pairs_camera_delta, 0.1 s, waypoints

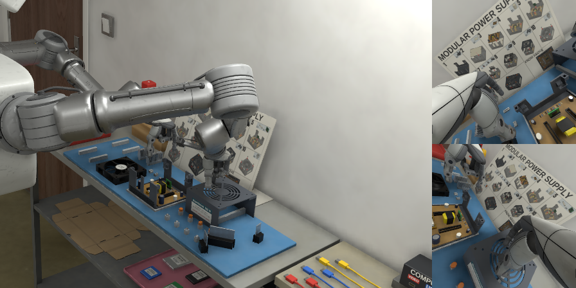R -12 118 1736, -9 91 41, 32 -36 88, 9, tips 17 33 123, 18 69 123, 7 47 80, -11 43 71. L -173 20 1904, -5 90 43, -75 25 -61, 52, tips 11 -5 134, 16 -98 135, 7 -47 81, -11 -44 71. Base. Camera 922, 9 -91 -41

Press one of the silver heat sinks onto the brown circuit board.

R: position x=+0 y=+0 z=+0 rotation rx=-0.1 ry=+0.6 rz=+0.2 grip=-1 thumb thumb_x=+0 thumb_y=+0 thumb_z=+0 index index_x=+0 index_y=-1 index_z=+1 middle middle_x=+0 middle_y=+0 middle_z=-1 ring ring_x=+0 ring_y=+0 ring_z=+0 | L: position x=-31 y=-30 z=+85 rotation rx=-1.4 ry=-0.8 rz=+1.6 grip=-2 thumb thumb_x=+0 thumb_y=-1 thumb_z=+0 index index_x=+0 index_y=+4 index_z=+0 middle middle_x=+0 middle_y=+0 middle_z=-1 ring ring_x=+0 ring_y=+0 ring_z=+1 | base forward=+0 left=+0 turn_left=+0.0
